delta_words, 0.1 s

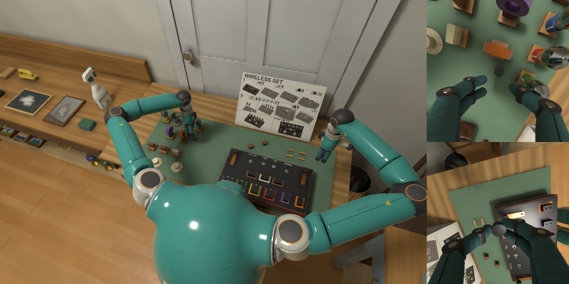R 380 896 524, 0 100 1, -51 1 -86, 16, tips 0 -17 145, 12 15 146, -12 17 146. L -198 1006 776, 1 100 0, 10 0 100, 36, tips 0 27 145, 12 -26 147, -12 -26 146. Base. Camera 1118, -7 82 56, 100 8 0

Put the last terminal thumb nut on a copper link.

R left 4 near 8 tipaway 0 close 15t500510496i500494498m500491498 L left 1 down 28 away 1 ccw 13 close 1t500500500i500500500m500500500 B500500500
